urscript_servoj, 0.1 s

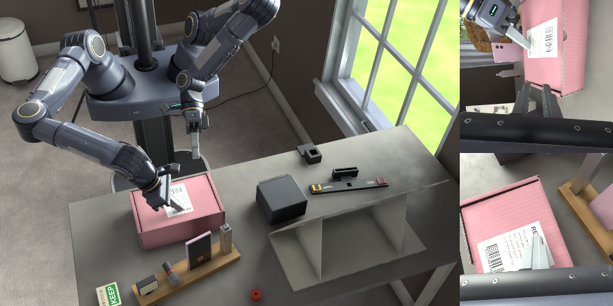R joints 28 83 71 74 105 -62 -35, 605 -33 102, 12 49 -86, 97 -24 0, 0. L joints 4 48 28 133 31 -61 42, 474 53 160, 81 -17 -57, -56 11 -82, 18. Torso joints 547. Base. Camera 1434 -157 1179, -66 22 -72, 31 95 1
servoj([0.4924, 1.4429, 1.2467, 1.2995, 1.8267, -1.0893, -0.6059]) # right
rq_move(255) # right
servoj([0.0612, 0.8425, 0.4928, 2.3282, 0.5418, -1.0647, 0.7389]) # left
rq_move(212) # left
set_torso([0.547])
set_base([0.000, 0.000, 0.0000])

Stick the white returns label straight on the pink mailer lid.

servoj([0.5472, 1.4051, 1.2331, 1.4468, 1.8056, -1.0529, -0.5173]) # right
rq_move(254) # right
servoj([0.2518, 0.5951, 0.4975, 2.3947, 0.4287, -0.7390, 0.6794]) # left
rq_move(120) # left
set_base([0.000, 0.000, -0.0002])
